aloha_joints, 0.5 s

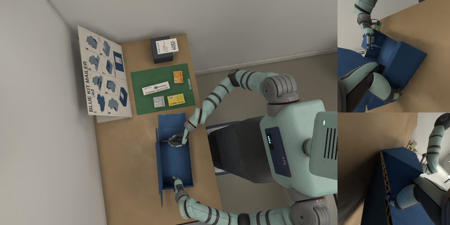R joints 8 30 -28 113 36 -30 -68, 481 -120 56, 93 -1 -36, 2 100 2, 0, tips 13 33 104, 18 42 105, 2 43 105. L joints 34 20 -21 91 78 -96 -39, 503 104 26, 35 11 -93, 5 99 13, 18, tips 13 -25 102, 19 -55 104, 4 -56 103. Torso joints 312. Base. Camera 516 -93 1209, -5 -15 -99, -98 18 2
[0.588, 0.353, -0.372, 1.583, 1.366, -1.671, -0.674, 0.23, 0.013, -0.025, 0.102, 0.019, -0.055, 0.104, 0.004, -0.056, 0.103, 0.146, 0.531, -0.493, 1.965, 0.637, -0.518, -1.187, 0.00, 0.013, 0.033, 0.104, 0.018, 0.042, 0.105, 0.002, 0.043, 0.105, 0.312, 0.000, 0.000, 0.000]

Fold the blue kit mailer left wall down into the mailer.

[0.582, 0.354, -0.365, 1.582, 1.366, -1.658, -0.689, 0.18, 0.013, -0.026, 0.104, 0.018, -0.053, 0.105, 0.004, -0.052, 0.105, 0.147, 0.529, -0.498, 1.950, 0.627, -0.496, -1.202, 0.00, 0.019, 0.062, 0.088, 0.015, 0.020, 0.094, 0.004, 0.035, 0.100, 0.312, 0.000, 0.000, 0.000]
